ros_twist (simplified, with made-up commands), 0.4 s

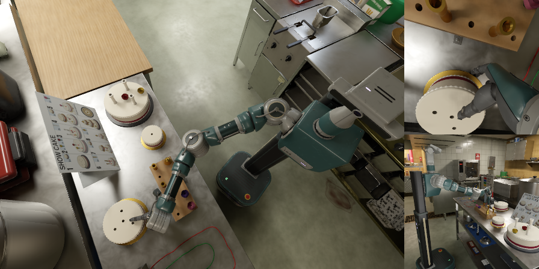R 702 -314 877, 60 -55 -58, -43 39 -81, 96, tips 15 -10 124, 23 103 125, 6 104 125, -10 41 66, -21 39 59. Base. Camera 567 -173 1822, -35 -21 -91, -65 75 8

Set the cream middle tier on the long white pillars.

twist: {linear: {x: -0.006, y: 0.010, z: 0.033}, angular: {x: -0.50, y: -0.21, z: -0.34}}
gripper: {position: 0.095}
thumb: {thumb_x: 0.000, thumb_y: 0.000, thumb_z: 0.000}
index: {index_x: 0.000, index_y: 0.003, index_z: -0.001}
middle: {middle_x: 0.000, middle_y: 0.000, middle_z: 0.000}
ring: {ring_x: 0.000, ring_y: 0.000, ring_z: 0.000}
little: {little_x: 0.000, little_y: 0.000, little_z: 0.000}
cmd_vel: {linear: {x: 0.000, y: 0.000}, angular: {z: 0.000}}
